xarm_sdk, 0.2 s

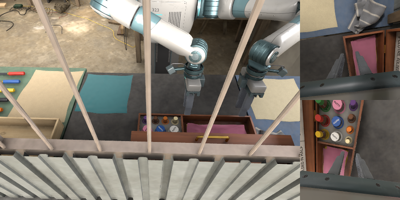R 618 86 102, 16 0 -99, -99 0 -16, 39. L 618 306 102, 16 0 -99, 99 0 16, 39. Base. Camera 1144 -45 784, -64 -3 -77, -3 100 -1
right.set_servo_cartesian([617.7, 86.1, 102.3, -170.7, -0.2, -90.0])
right.set_gripper_position(261)
left.set_servo_cartesian([617.9, 306.3, 102.0, 171.0, 0.2, 90.0])
left.set_gripper_position(259)
base.move(0.0, 0.0, 0.0)

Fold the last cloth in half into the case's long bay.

right.set_servo_cartesian([583.1, 37.3, 103.4, -173.2, 0.0, -90.5])
right.set_gripper_position(288)
left.set_servo_cartesian([583.2, 257.5, 102.9, 173.0, 0.0, 90.0])
left.set_gripper_position(292)
base.move(0.0, -0.1, 0.0)
